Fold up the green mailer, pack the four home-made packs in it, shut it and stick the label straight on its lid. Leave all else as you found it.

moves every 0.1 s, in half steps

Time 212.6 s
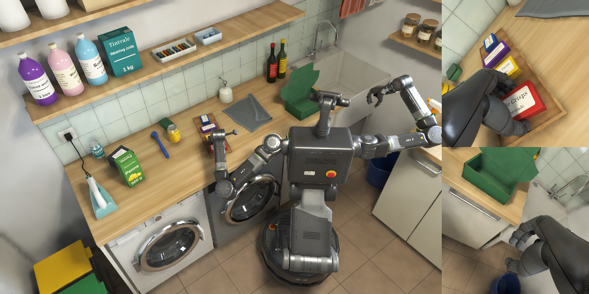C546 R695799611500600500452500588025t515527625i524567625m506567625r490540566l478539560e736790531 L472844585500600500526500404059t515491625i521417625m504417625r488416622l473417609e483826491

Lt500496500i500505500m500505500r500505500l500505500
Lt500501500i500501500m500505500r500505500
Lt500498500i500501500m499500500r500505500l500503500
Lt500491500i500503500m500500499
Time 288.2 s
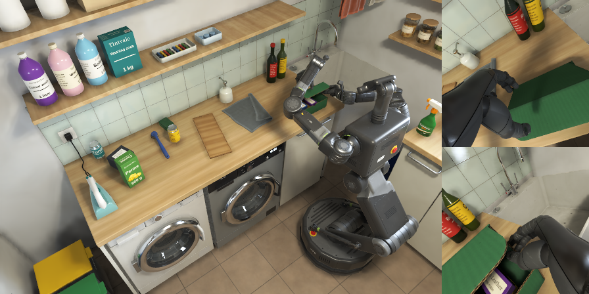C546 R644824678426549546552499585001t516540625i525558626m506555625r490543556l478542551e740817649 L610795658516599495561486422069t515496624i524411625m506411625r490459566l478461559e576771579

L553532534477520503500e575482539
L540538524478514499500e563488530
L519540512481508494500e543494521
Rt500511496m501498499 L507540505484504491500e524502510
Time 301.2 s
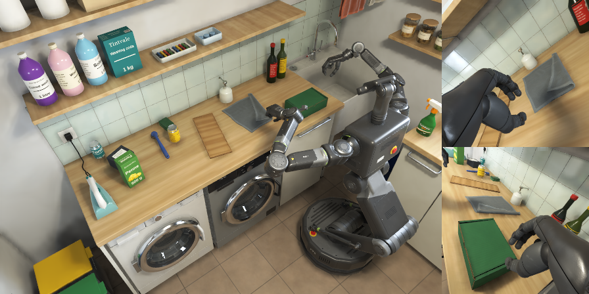C546 R649795685469592476406474520022t515528625i523566625m506565625r490540566l478539560e739798654 L551802598476591535552542425030t515476624i524431625m506431625r490460566l479461560e543782492

R534476478522468510500
R533476475522470510500
R531476474520470509500
R533478475520470509500e516494494
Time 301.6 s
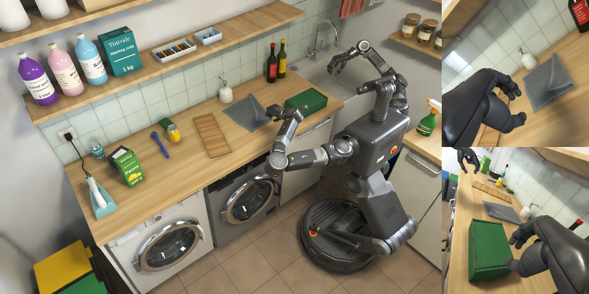C546 R656790681467593483406466495022t515528625i523566625m506565625r490540566l478539560e742798653 L551802598476591534552542425030t515476624i524431625m506431625r490460566l479461560e543782492

R532478477522468510500
R529480478519472511500
R517488486512482507500
hold
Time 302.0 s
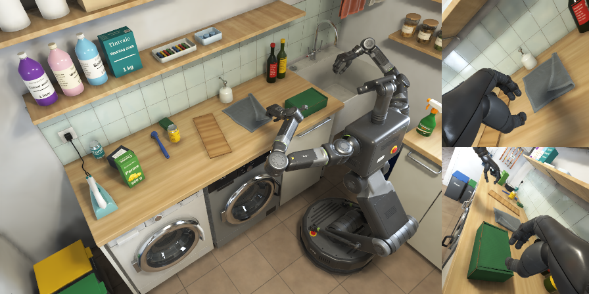C546 R661787677464593489411462474022t515528625i523566625m506565625r490540566l478539560e745798652 L552802598476591534552542425030t515476624i524431625m506431625r490460566l479461560e543782492

R501498498
hold
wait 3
R503498499
hold
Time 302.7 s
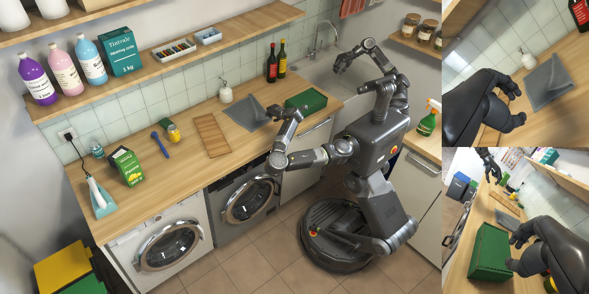C546 R661787677464593489411462473022t515528625i523566625m506565625r490540566l478539560e745798652 L551802598476591534552542425030t515476624i524431625m506431625r490460566l479461560e543782492

hold
hold
hold
B500503500
B501507501
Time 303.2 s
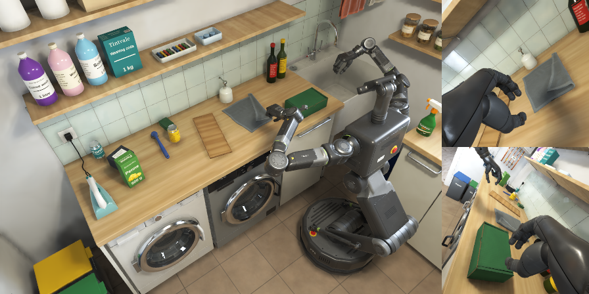C546 R661787677464593489411462473022t515528625i523566625m506565625r490540566l478539560e744798652 L551802598476591534552542425030t515476624i524431625m506431625r490460566l479461560e542782492

B502512501
R495498496501500498500 B503517502
B503522502
B504526503
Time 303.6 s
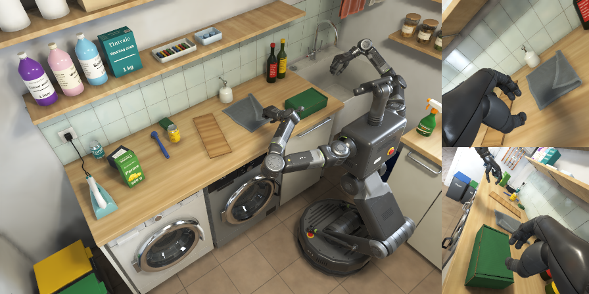C546 R656787675464593489411462473022t515528625i523566625m506565625r490540566l478539560e737798649 L546802595476591534552542426030t515476624i524431625m506431625r490460566l479461560e536782488

B504530503
B505535503
B505539504
B506543504
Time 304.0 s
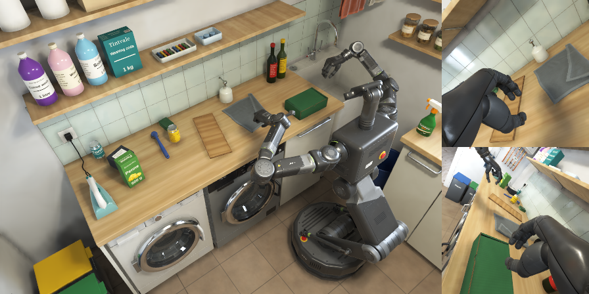C546 R640787667464593489412463472022t515528625i523566625m506565625r490540566l478539560e723798643 L531802587476591534553542426030t515476624i524431625m506431625r490460566l479461560e524782480

B506548505
B507552505
R497496497 B507554506
B508557505
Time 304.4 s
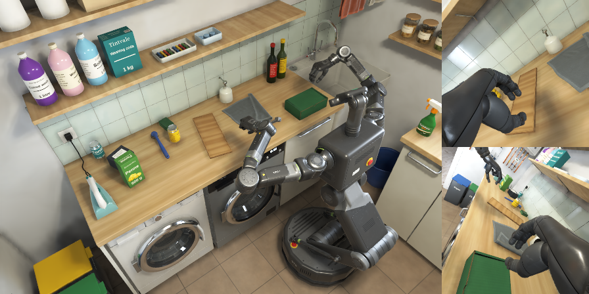C546 R618787656465593488412463470022t515528625i523566625m506565625r490540566l478539560e702798634 L511802574475591534554542427030t515476624i524431625m506431625r490460566l479461560e505782467

B508560506
B509563506
B509565507
B509567506
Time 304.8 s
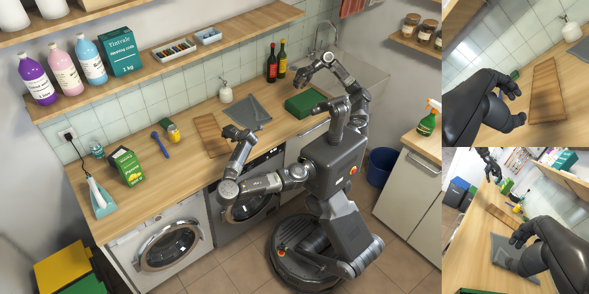C546 R592787643465593488413463469022t515528625i523566625m506565625r490540566l478539560e676798622 L486802559475591533555542428030t515476624i524431625m506431625r490460566l479461560e482782452

B509569507
B510569507
B510571507
B510572507
